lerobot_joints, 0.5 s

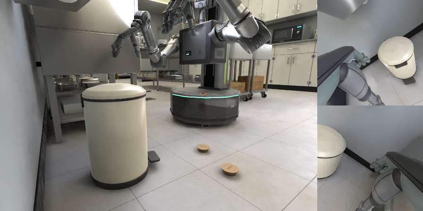R joints 65 -18 83 161 109 -160, 726 73 528, 0 0 -100, 100 0 0, 114, tips 18 -13 147, 25 124 148, 5 125 149, -15 125 145, -33 123 122. L joints 46 57 96 54 -102 18, 687 496 579, 0 0 -100, -100 0 0, 114, tips 18 13 147, 25 -124 148, 5 -124 149, -15 -125 145, -33 -123 122. Torso joints 161. Camera 1123 1018 440, -53 -82 -21, -84 54 -2
{"right_j1.pos": 65.2, "right_j2.pos": -17.7, "right_j3.pos": 82.9, "right_j4.pos": 161.3, "right_j5.pos": 109.2, "right_j6.pos": -160.1, "right_grip.pos": 100, "right_thumb_x.pos": 17.7, "right_thumb_y.pos": -12.6, "right_thumb_z.pos": 147.0, "right_index_x.pos": 25.1, "right_index_y.pos": 124.1, "right_index_z.pos": 148.4, "right_middle_x.pos": 4.7, "right_middle_y.pos": 124.6, "right_middle_z.pos": 149.1, "right_ring_x.pos": -14.9, "right_ring_y.pos": 125.1, "right_ring_z.pos": 144.7, "right_little_x.pos": -33.4, "right_little_y.pos": 122.9, "right_little_z.pos": 122.4, "left_j1.pos": 46.5, "left_j2.pos": 56.9, "left_j3.pos": 96.4, "left_j4.pos": 54.3, "left_j5.pos": -101.6, "left_j6.pos": 17.7, "left_grip.pos": 100, "left_thumb_x.pos": 17.9, "left_thumb_y.pos": 12.6, "left_thumb_z.pos": 147.0, "left_index_x.pos": 25.1, "left_index_y.pos": -124.1, "left_index_z.pos": 148.4, "left_middle_x.pos": 4.8, "left_middle_y.pos": -124.5, "left_middle_z.pos": 149.1, "left_ring_x.pos": -14.9, "left_ring_y.pos": -125.1, "left_ring_z.pos": 144.7, "left_little_x.pos": -33.3, "left_little_y.pos": -123.0, "left_little_z.pos": 122.4, "t1.pos": 160.8}

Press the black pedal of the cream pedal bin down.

{"right_j1.pos": 64.5, "right_j2.pos": -18.0, "right_j3.pos": 83.0, "right_j4.pos": 160.9, "right_j5.pos": 108.7, "right_j6.pos": -160.3, "right_grip.pos": 100, "right_thumb_x.pos": 17.7, "right_thumb_y.pos": -12.6, "right_thumb_z.pos": 147.0, "right_index_x.pos": 25.1, "right_index_y.pos": 124.1, "right_index_z.pos": 148.4, "right_middle_x.pos": 4.7, "right_middle_y.pos": 124.6, "right_middle_z.pos": 149.1, "right_ring_x.pos": -14.9, "right_ring_y.pos": 125.1, "right_ring_z.pos": 144.7, "right_little_x.pos": -33.4, "right_little_y.pos": 122.9, "right_little_z.pos": 122.4, "left_j1.pos": 45.8, "left_j2.pos": 56.7, "left_j3.pos": 96.6, "left_j4.pos": 54.1, "left_j5.pos": -101.1, "left_j6.pos": 17.7, "left_grip.pos": 100, "left_thumb_x.pos": 17.9, "left_thumb_y.pos": 12.6, "left_thumb_z.pos": 147.0, "left_index_x.pos": 25.1, "left_index_y.pos": -124.1, "left_index_z.pos": 148.4, "left_middle_x.pos": 4.8, "left_middle_y.pos": -124.5, "left_middle_z.pos": 149.1, "left_ring_x.pos": -14.9, "left_ring_y.pos": -125.1, "left_ring_z.pos": 144.7, "left_little_x.pos": -33.3, "left_little_y.pos": -123.0, "left_little_z.pos": 122.4, "t1.pos": 111.2}
